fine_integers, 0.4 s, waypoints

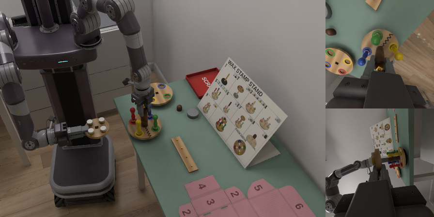R 449 164 168, -13 99 0, -1 0 -100, 11. L 326 409 129, -1 0 -100, 63 -77 -1, 29. Base. Camera 1444 370 1279, -70 8 -71, 11 99 0
44916,16388,16790,-15703,-979,1063,1090,32599,40928,12908,-29538,-10573,68,2871,0,0,0

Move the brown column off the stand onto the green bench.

44932,16423,16806,-15684,-978,1064,0,32585,40884,16890,-29532,-10579,74,0,8,-2,0
